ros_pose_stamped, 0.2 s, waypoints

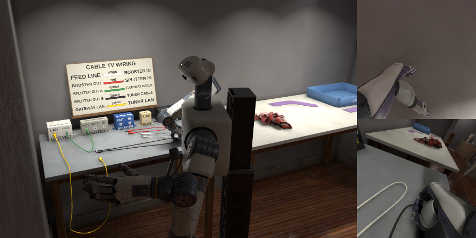R 130 -552 -2, 9 -30 -95, -96 -28 0, 0, tips 18 36 106, 19 50 108, 7 44 65, -10 42 58, -21 40 53. L 370 502 385, 75 -66 1, -66 -75 -9, 96, tips 15 12 123, 21 -106 124, 4 -106 125, -13 -107 122, -28 -104 102. Base. Camera 201 1313 849, -4 -93 -36, -100 4 0
right_pose: {position: {x: 0.1305, y: -0.5517, z: -0.0023}, orientation: {x: 0.789, y: -0.594, z: 0.127, w: 0.094}}
right_gripper: {position: 0.0000}
right_thumb: {thumb_x: 0.0177, thumb_y: 0.0355, thumb_z: 0.1064}
right_index: {index_x: 0.0193, index_y: 0.0498, index_z: 0.1081}
right_middle: {middle_x: 0.0067, middle_y: 0.0445, middle_z: 0.0654}
right_ring: {ring_x: -0.0100, ring_y: 0.0421, ring_z: 0.0584}
right_little: {little_x: -0.0213, little_y: 0.0405, little_z: 0.0530}
left_pose: {position: {x: 0.3704, y: 0.5015, z: 0.3853}, orientation: {x: 0.645, y: -0.280, z: 0.676, w: 0.220}}
left_gripper: {position: 0.0960}
left_thumb: {thumb_x: 0.0150, thumb_y: 0.0120, thumb_z: 0.1231}
left_index: {index_x: 0.0211, index_y: -0.1056, index_z: 0.1242}
left_middle: {middle_x: 0.0040, middle_y: -0.1062, middle_z: 0.1253}
left_ring: {ring_x: -0.0126, ring_y: -0.1069, ring_z: 0.1215}
left_little: {little_x: -0.0282, little_y: -0.1044, little_z: 0.1022}
base: {forward: 0.0000, left: 0.0000, turn_left: 0.000}

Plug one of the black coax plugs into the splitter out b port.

right_pose: {position: {x: 0.1003, y: -0.5565, z: -0.0043}, orientation: {x: 0.776, y: -0.610, z: 0.125, w: 0.096}}
right_gripper: {position: 0.0009}
right_thumb: {thumb_x: 0.0174, thumb_y: 0.0395, thumb_z: 0.1045}
right_index: {index_x: 0.0200, index_y: 0.0455, index_z: 0.1051}
right_middle: {middle_x: 0.0067, middle_y: 0.0445, middle_z: 0.0657}
right_ring: {ring_x: -0.0101, ring_y: 0.0420, ring_z: 0.0584}
right_little: {little_x: -0.0210, little_y: 0.0405, little_z: 0.0531}
left_pose: {position: {x: 0.3701, y: 0.5017, z: 0.3854}, orientation: {x: 0.645, y: -0.280, z: 0.676, w: 0.220}}
base: {forward: 0.0001, left: -0.0002, turn_left: 0.000}
